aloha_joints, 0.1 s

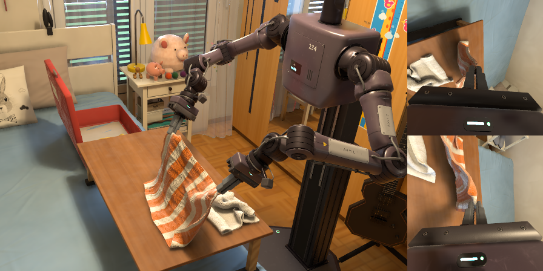R joints 34 52 -43 110 -48 -32 11, 564 -144 1007, 60 35 -72, 76 1 65, 4. L joints 18 46 -13 106 -65 -30 172, 563 227 1010, 56 -33 -76, 76 -16 63, 3. Torso joints 821. Base. Camera 1109 1070 1751, -42 -76 -49, -89 45 6
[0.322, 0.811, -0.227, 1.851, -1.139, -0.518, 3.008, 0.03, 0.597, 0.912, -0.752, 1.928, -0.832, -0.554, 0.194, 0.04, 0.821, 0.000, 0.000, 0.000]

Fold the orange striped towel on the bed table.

[0.324, 0.811, -0.233, 1.853, -1.139, -0.528, 3.011, 0.05, 0.595, 0.912, -0.752, 1.929, -0.830, -0.555, 0.194, 0.02, 0.821, 0.000, 0.000, 0.000]
